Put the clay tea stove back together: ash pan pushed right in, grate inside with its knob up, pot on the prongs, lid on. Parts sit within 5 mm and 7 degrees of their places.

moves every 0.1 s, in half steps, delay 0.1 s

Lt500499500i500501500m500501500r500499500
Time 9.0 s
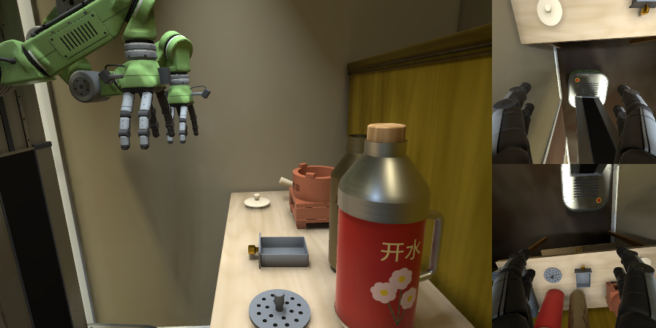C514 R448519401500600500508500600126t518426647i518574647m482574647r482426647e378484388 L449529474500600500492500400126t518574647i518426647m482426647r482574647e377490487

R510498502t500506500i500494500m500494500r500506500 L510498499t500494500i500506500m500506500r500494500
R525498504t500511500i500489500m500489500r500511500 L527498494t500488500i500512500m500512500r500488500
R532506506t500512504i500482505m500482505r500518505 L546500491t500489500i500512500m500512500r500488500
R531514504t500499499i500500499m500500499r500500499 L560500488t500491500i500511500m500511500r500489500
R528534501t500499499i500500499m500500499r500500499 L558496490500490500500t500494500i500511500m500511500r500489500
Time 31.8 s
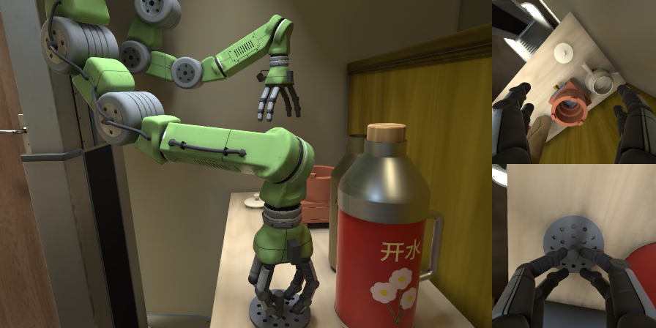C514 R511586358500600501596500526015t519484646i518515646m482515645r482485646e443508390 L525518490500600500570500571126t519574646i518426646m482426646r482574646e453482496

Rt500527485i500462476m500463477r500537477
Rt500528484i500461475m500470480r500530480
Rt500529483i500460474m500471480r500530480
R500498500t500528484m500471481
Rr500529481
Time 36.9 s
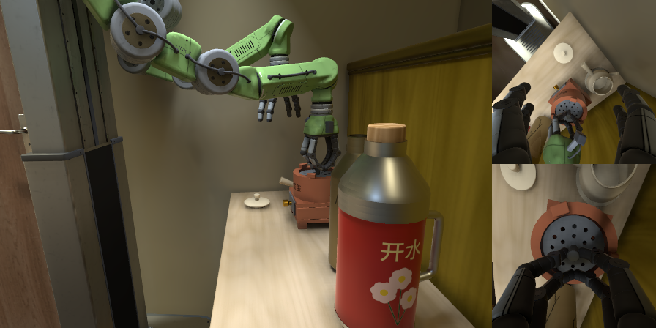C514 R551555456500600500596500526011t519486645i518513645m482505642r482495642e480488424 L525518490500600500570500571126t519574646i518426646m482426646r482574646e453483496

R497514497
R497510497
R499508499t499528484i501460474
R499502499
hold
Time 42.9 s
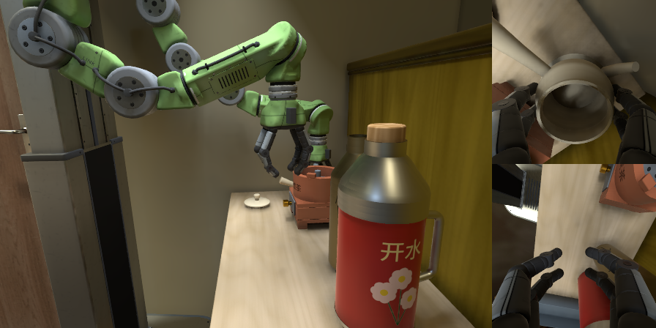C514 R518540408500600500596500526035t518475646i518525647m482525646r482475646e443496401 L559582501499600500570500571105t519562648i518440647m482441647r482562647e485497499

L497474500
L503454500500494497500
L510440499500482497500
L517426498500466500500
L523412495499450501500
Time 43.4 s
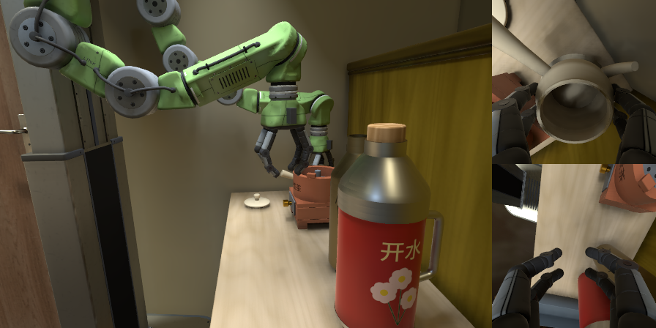C514 R518540408500600500596500526035t518475646i518525647m482525646r482475646e443496401 L561570501500600500560499580104t519561648i518441647m482442647r482562647e484495499

L527404494500444500500
L527404491500444500500
L523402487500444500500
L515402478499446501500
L500410465499452501500
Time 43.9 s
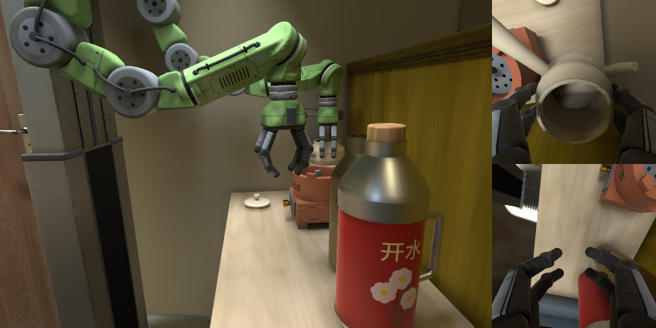C514 R518540408499600500596500526035t518475646i518525647m482525646r482475646e443496401 L567545498501600500512500599104t519561648i518441647m482442647r482562647e489487498

L485420448500454500500
L470442432500456500500
L458466422499458501500
L453488416500456503500
L451500414500452503500
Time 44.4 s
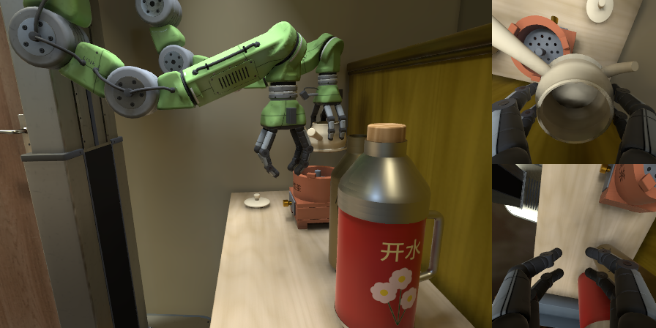C514 R518540408500600500596500526035t518475646i518525647m482525646r482475646e443496401 L559533480501600500470500595104t519561648i518441647m482442647r482562647e484488490

L454510415500448500500
L457518417500446500500
L465520432497452500500
L477518454497464500500
L485512475499478501500
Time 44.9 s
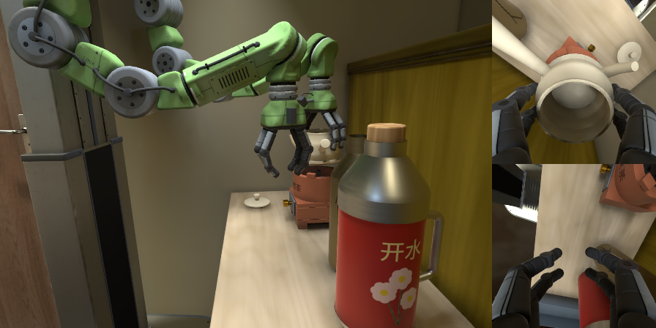C514 R518540408500600500596500526035t518475646i518525647m482525646r482475646e443496401 L550538461501600500432500573104t519561648i518441647m482442647r482562647e478494483

hold
L497498500
hold
hold
L500504503497498500500
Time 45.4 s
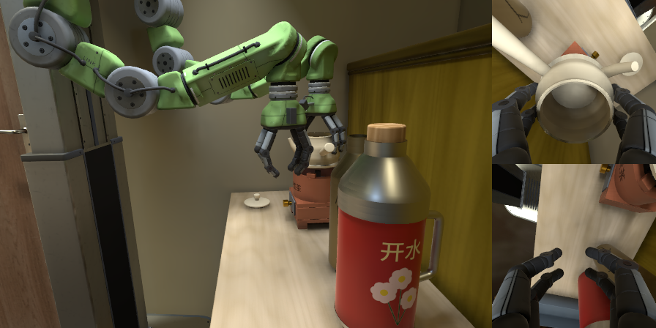C514 R518540408500600500596500526035t518475646i518525647m482525646r482475646e443496401 L549539460500600500429500571104t519561648i518441647m482442647r482562647e478495483

L503510503
L503512503499498501500
L500512503499498501500
L497512503t499465499i501556492m501555492r501441491
L497508500
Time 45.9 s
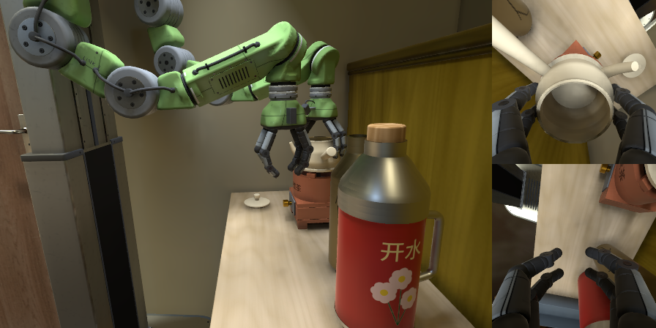C514 R518540408500600500596500526035t518475646i518525647m482525646r482475646e443496401 L550543460499600499428500569104t519561648i518441647m482442647r482562647e478496483

L497502500
hold
hold
L499500501500500500500t499482502i501529501m501529501r501469501
Lt501500500i500500501m500500501r500500501
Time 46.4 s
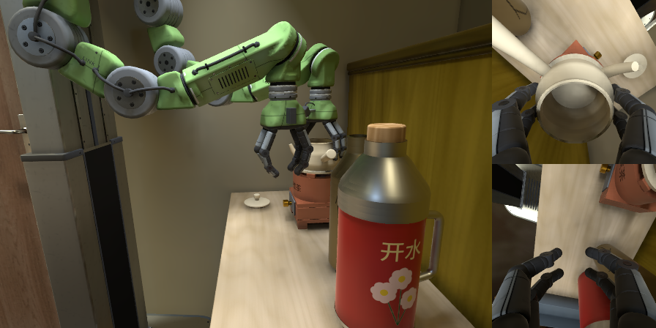C514 R518540408500600500596500526035t518475646i518525647m482525646r482475646e443496401 L550543460499600499428500569104t519561648i518441647m482441647r482562647e478496483

Lt500501500i500499500m500499500r500501500
Lt500501500i500499500m500499500r500501500
Lt500502500i500499500m500499500r500501500
L497496500t500502500i500498500m500498500r500502500
L497484500t500508499i500492500m500491500r500509500
L497470500t499506499r500507500
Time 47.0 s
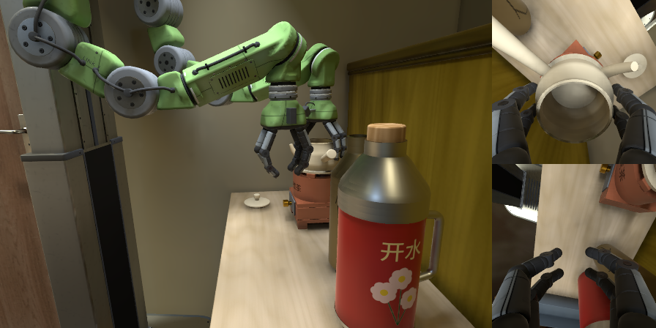C514 R518540408500600500596500526035t518475646i518525647m482525646r482475646e443496401 L550542460499600499428500569116t519566647i518435647m482435647r482567647e478496483

L497454500i500495500r500503500
L496444501m500499500
L499450501
L499464501
L499480501
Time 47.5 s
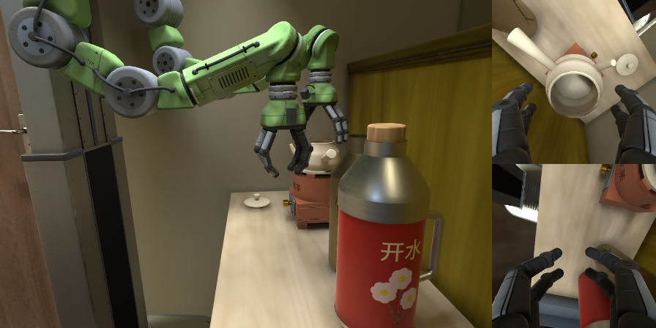C514 R518540408500600500596500526035t518475646i518525647m482525646r482475646e443496401 L550530460499600499428500569125t518571646i518430647m482430647r482570647e480490483

hold
hold
hold
L494482503t500494500i500505500m500505500r500495500
L488464508500498500500t500488500i500511500m500510500r500489500
L476454524501494499500t500488500i500511500m500511500r500489500
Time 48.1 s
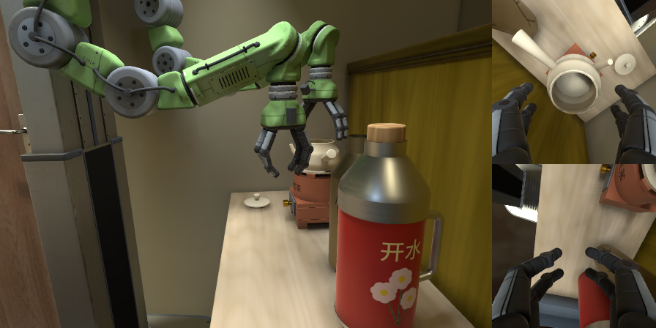C514 R518540408500600500596500526035t518475646i518525647m482525646r482475646e443496401 L550527461499600499428500569118t518567647i518433647m482433647r482567647e479488483

L464454538501490499500t500491500i500511500m500510500r500489500
L466462537501492499500t500495500i500511500m500510500r500489500
L475474529t500496500i500511500m500510500r500489500
L487488515501498501500t500495500i500511500m500510500r500489500
Lt500493500i500511500m500511500r500489500
